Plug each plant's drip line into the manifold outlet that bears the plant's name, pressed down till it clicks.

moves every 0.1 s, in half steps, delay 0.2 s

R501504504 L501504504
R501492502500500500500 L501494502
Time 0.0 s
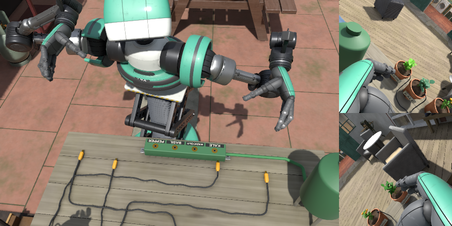C550 R421639411552532421415518451096t515488623i521606624m504606625r487607622l472604602e352664489 L561657377427544447434476571096t515512623i521394624m504394625r487393622l472396602e596708457

R502478503e503500475 L502478503e501474466
R503462507e506486475 L502460506498500501500e495464455
R505448509e508476481 L502446509497500500500e496450460
R503446510e508476478 L502446509e500442464
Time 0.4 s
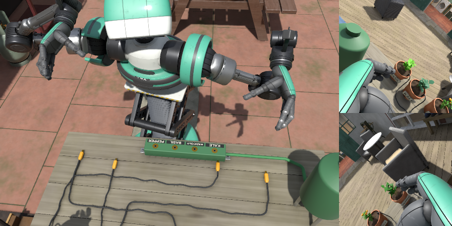C550 R421635410552532421415518451096t515488623i521606624m504606625r487607622l472604602e353663487 L561654377427543447434475571096t515512623i521394624m504394625r487393622l472396602e595707454

R503452507e508478484 L502452506e500444474
R502458503e505478491 L502458503e499446480
R504462502e505482491 L502462503e498450481
R502468503e504486489 L501466504e494456479
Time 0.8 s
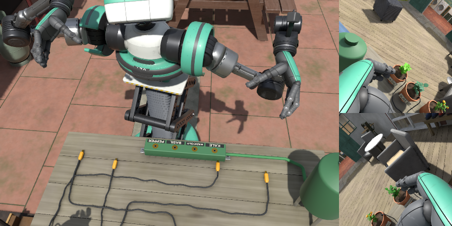C550 R421624411552532421415518451096t515488623i521606624m504606625r487607622l472604602e354655486 L561643378427543447434476571096t515512623i521394624m504394625r487393622l472396602e593699448

R501478502e502490496 L500476503500500500500e488466482
R501492502e501504494 L500492500e490480485
Le498488488
hold
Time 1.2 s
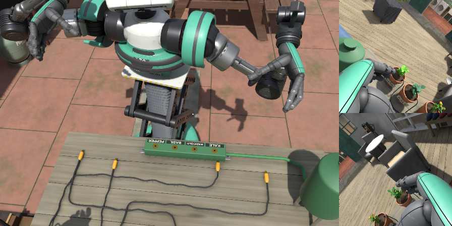C550 R421618411552532421415518451096t515488623i521606624m504606625r487607622l472604602e355649487 L561636377427544447434476571096t515512623i521394624m504394625r487393622l472396602e591693444

L501496504500500500500
hold
B499501501
B493504508
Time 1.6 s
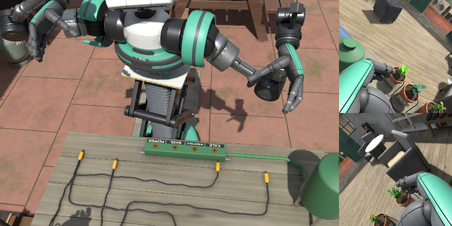C550 R421619410552532421415518451096t515488623i521606624m504606625r487607622l472604602e355649487 L561637377427544447434476571096t515512623i521394624m504394625r487393622l472396602e590693443

B483510519
B473516531
B466521538
B462524542
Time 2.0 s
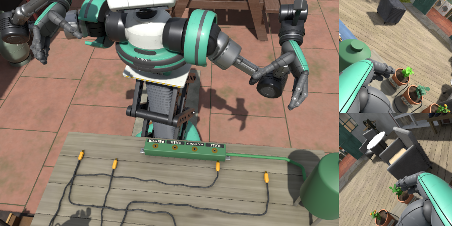C550 R426620409555533423417519448096t515488623i521606624m504606625r487607622l472604602e358649487 L567637381430545445431476568096t515512623i521394624m504394625r487393622l472396602e594693448

B462524543
B465522540
L493492501 B472517533
R493496495 B481512523
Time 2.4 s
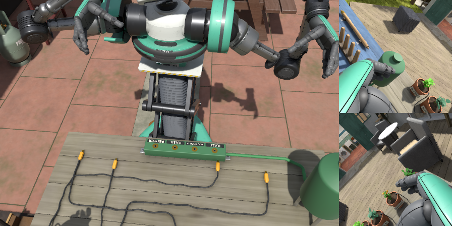C550 R455619420564532430423516438096t515488623i521606624m504606625r487607622l472604602e374648485 L599638410437544436423476559096t515512623i521394624m504394625r487393622l472396602e612694475

L492492496 B491506512
hold
hold
hold
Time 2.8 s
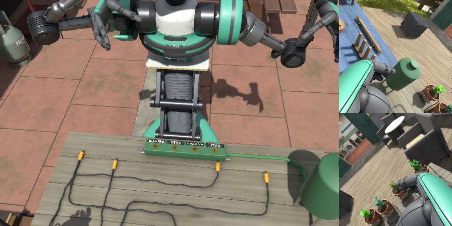C550 R465619423568533434427517434096t515488623i521606624m504606625r487607622l472604602e384648484 L610637422441544432420476554096t515512623i521394624m504394625r487393622l472396602e622694492

hold
hold
hold
hold
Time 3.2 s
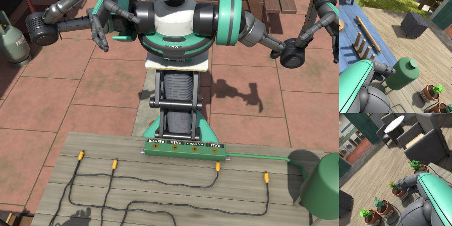C550 R464619422568533434427517434096t515488623i521606624m504606625r487607622l472604602e383648484 L609637421441544433420476554096t515512623i521394624m504394625r487393622l472396602e622694491

R502494509
hold
R499504506500500500500 L501502507500500500500
Rm500497500
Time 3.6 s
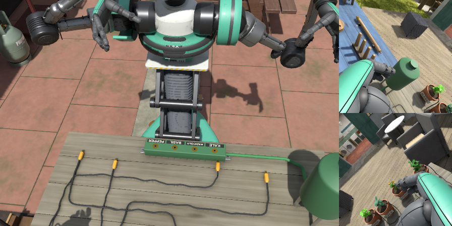C550 R465619423568533434427517434096t515488623i521606624m504606625r487607622l472604602e383648484 L609637421441544432420476554096t515512623i521394624m504394625r487393622l472396602e622694492

Ri498500500m500480498r500487501l500497502
Ri496500500m500453483r500460494l502476507
R503492510i495500500m502445459r502440468l506444494
Rm503463455r503451451l507440465
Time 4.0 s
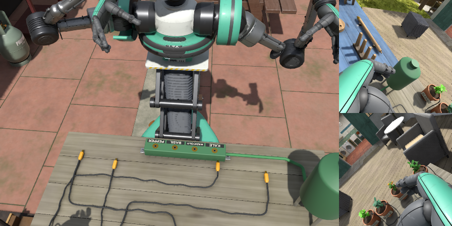C550 R464621422567533433427517434096t515488623i520606624m504591624r487597622l472602604e383648485 L609638421441545432419476554096t515512623i521394624m504394625r487393622l472396602e621695492

Ri498500500m502486469r503478455l504465454
Rl501493468
Rl500501487
Rm500500499r500500498
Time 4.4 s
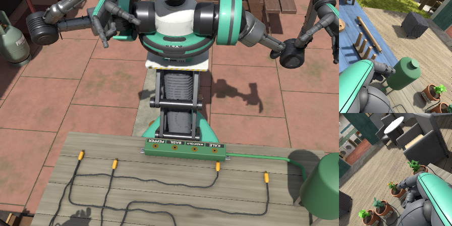C550 R464621422567533433426517434071t515488623i516605624m506544576r490540571l478538568e383648485 L609638421441545432419476554096t515512623i521394624m504394625r487393622l472396602e621695492

Rr500500499l501500497 Lm500503500
R505492509 Li498500500m500520498r500513502l500503502
Li496500500m500547483r501546492l502524507
Li495500500m502555459r502560468l506556494
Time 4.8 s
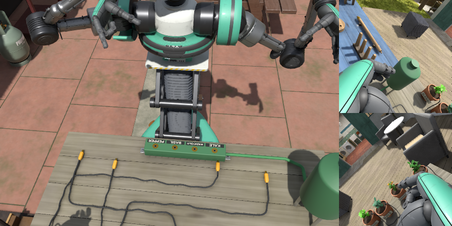C550 R464621422567533433426517434072t515488623i515606624m506543575r490540567l479539560e383648485 L609638421441545432419476554096t515512623i521394624m504396625r487394622l472396602e621695492

Lm503537455r502547450l507560465
Li498500500m502513469r502519457l504535454
Lr501504477l501507468
Ll500499487
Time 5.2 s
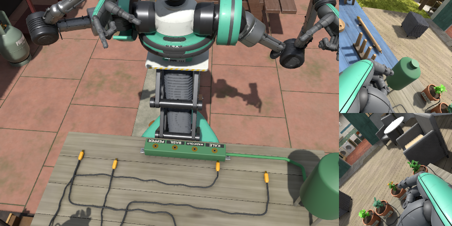C550 R464621422567533433426517434072t515488623i515606624m506543575r490540567l479539560e383648485 L609638421441545432419476554071t515512623i516396624m506456581r490459581l479461583e621695492

Rt500501500i500499500 Lt500499500i500501500r500500497l501499495
R506494501503500490500t500506502i500494502 L499498506499504498500t500494502i500507502
R510496487507500479500t500511501i500489501 L498506501501508494500t500489501i500512501e513480513
R512498470510502464500t500514500i500485498 L498518497503516490500t500486500i500515497e513482523
